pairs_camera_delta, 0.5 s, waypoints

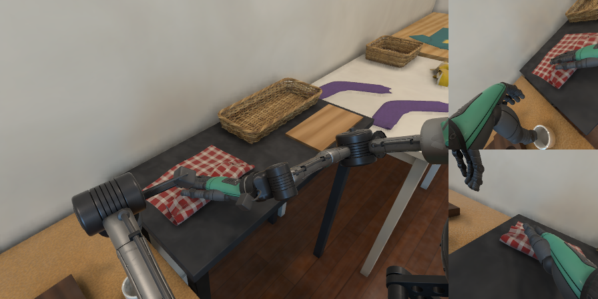R -47 159 713, -40 78 48, -74 -59 33, 30, tips 55 104 75, 27 144 97, 4 154 102, -17 145 97, -37 124 84. L -169 155 534, 2 78 62, 52 52 -68, 72, tips 15 -3 125, 21 -91 125, 4 -90 125, -12 -91 122, -28 -92 108. Base. Camera 1396, -2 -79 -61

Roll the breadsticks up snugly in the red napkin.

R: position x=-1 y=+5 z=+7 rotation rx=-0.8 ry=+0.5 rz=-0.5 thumb thumb_x=+0 thumb_y=+0 thumb_z=+0 index index_x=+0 index_y=+0 index_z=+0 middle middle_x=+0 middle_y=+0 middle_z=+0 ring ring_x=+0 ring_y=+0 ring_z=+0 little little_x=-5 little_y=-2 little_z=-1 | L: position x=-1 y=+0 z=+1 rotation rx=+0.0 ry=+0.1 rz=-0.1 grip=-1 thumb thumb_x=+0 thumb_y=+0 thumb_z=+0 index index_x=+0 index_y=+0 index_z=+0 middle middle_x=+0 middle_y=+0 middle_z=+0 ring ring_x=+0 ring_y=+0 ring_z=+0 little little_x=+0 little_y=+0 little_z=+0 | base forward=+0 left=+0 turn_left=+0.0
